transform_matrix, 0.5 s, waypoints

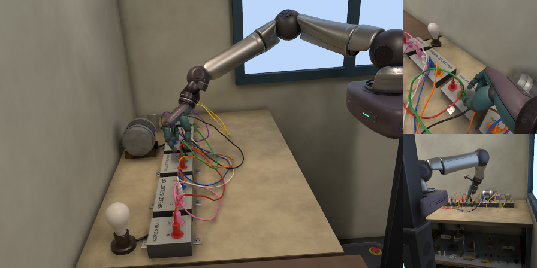R 670 -63 87, -13 36 -92, 94 33 0, 11, tips 15 28 124, 15 65 125, 7 44 74, -10 40 66, -21 39 60. Base. Camera 600 985 580, 0 -92 -40, -100 3 -8
matrix: -0.307 0.943 -0.128 0.670 0.872 0.333 0.359 -0.063 0.382 -0.001 -0.924 0.087; gripper: 0.011; thumb: 0.015 0.028 0.124; index: 0.015 0.065 0.125; middle: 0.007 0.044 0.074; ring: -0.010 0.040 0.066; little: -0.021 0.039 0.060
base: 0.000 0.000 0.000

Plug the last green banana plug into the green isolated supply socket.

matrix: -0.131 0.990 -0.041 0.618 0.870 0.135 0.475 -0.116 0.476 0.027 -0.879 0.185; middle: 0.007 0.044 0.075; little: -0.021 0.040 0.059
